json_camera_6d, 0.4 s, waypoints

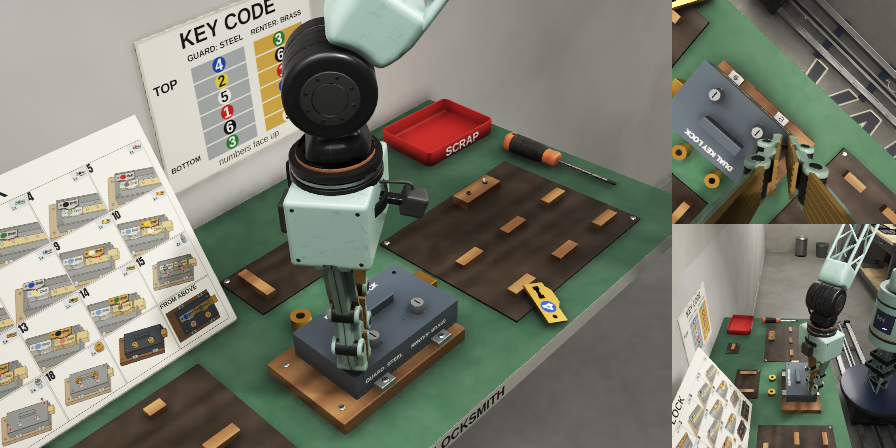R 20 140 935, 8 80 59, -21 59 -78, 7. Base. Camera 750, -8 -81 -59
{"arm": {"position": [0.020, 0.140, 0.935], "rotation": [0.975, 0.063, -0.214, -0.209, 0.592, -0.779], "gripper": 0.007}, "base": [0.000, 0.000, 0.000]}

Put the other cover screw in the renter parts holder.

{"arm": {"position": [0.024, 0.113, 0.932], "rotation": [0.974, 0.065, -0.216, -0.212, 0.591, -0.778], "gripper": 0.000}, "base": [0.000, 0.000, 0.001]}
